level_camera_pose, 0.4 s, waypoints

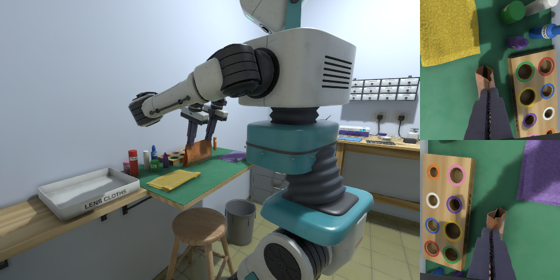R -11 213 1034, -26 96 10, 77 27 -58, 3. L -95 213 924, -18 96 22, -77 -27 58, 3. Base. Camera 336, 0 21 98, 100 1 0
R497553508474596510577527442003 L476553481482596522423473558003 B500500500

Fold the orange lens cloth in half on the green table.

R497554508474596510577527442004 L477554480483596522423473558004
